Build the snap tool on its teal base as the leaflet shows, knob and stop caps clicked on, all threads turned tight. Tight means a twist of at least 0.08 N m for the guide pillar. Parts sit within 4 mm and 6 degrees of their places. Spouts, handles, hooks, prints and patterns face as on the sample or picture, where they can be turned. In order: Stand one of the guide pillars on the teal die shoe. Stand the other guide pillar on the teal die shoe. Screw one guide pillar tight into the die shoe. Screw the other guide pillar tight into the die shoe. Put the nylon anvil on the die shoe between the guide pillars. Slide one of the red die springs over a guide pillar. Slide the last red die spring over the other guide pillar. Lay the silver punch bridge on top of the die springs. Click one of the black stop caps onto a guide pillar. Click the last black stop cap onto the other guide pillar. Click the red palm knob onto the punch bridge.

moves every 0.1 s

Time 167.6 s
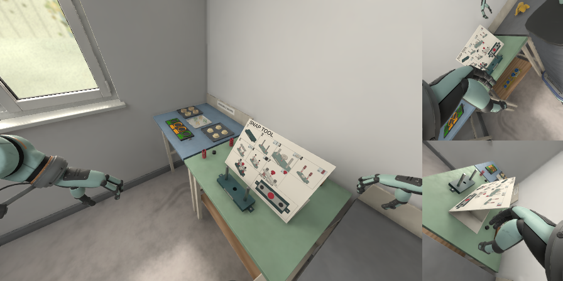C538 R623596306500600500453500588044t513511604i518568605m503568605e631571217 L431586300500600500408500461043t513489605i518433605m503432606e367536235

R500522500500500500500e499515499 L500522500499500500500e498525502
R500526499e498518499 L500526500e498526503
R500524499e498520500 L499525499e498525502
R500519499e498517501 L499519499e499520500
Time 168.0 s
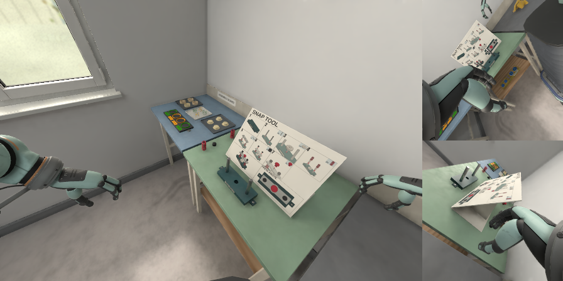C540 R623597301500600500453500588044t513511604i518568605m503568605e630568211 L432587296500600499408499461043t513489605i518433605m503432606e367536231

R499517499500500500500e498516501 L500517499e499518500
R499519499e498519501 L500520499e499521501
R500520499e497520501 L499521499e499520501
R500516499e498516501 L500516499e500516500
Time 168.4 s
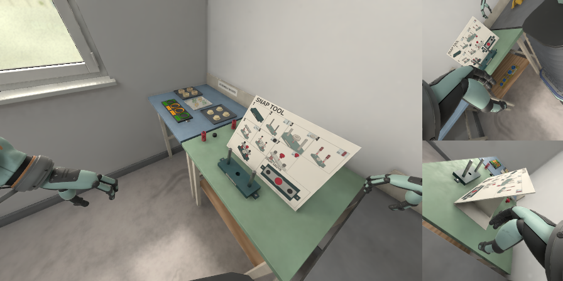C543 R624595296500600500453500588044t513511604i518568605m503568605e630565206 L433586290499600499408499461043t513489605i518433605m503432606e367534226

R500517499e498516501 L500516499e500516500
R500520499e497519501 L500520498e500518500
R500520499e497519501 L500520499e501516500
R500519499e496519501 L499520499e501515500
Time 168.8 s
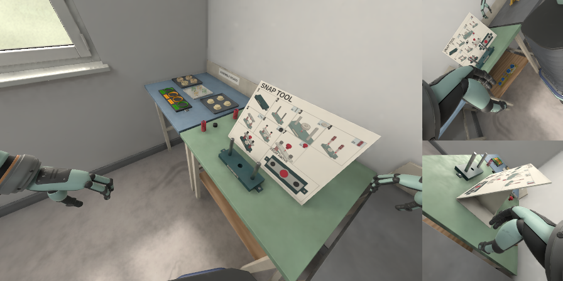C545 R625593290500600500453500588044t513511604i518568605m503568605e630561200 L434583284499600499408499461043t513489605i518433605m503432606e368529220

R499518498e496518501 L499518499e502513499
R499516498e496517500 L500516498e504510498
R500514498e496517501 L500513498e506507497
R500509498e497512500 L500508498501500500500e506503496
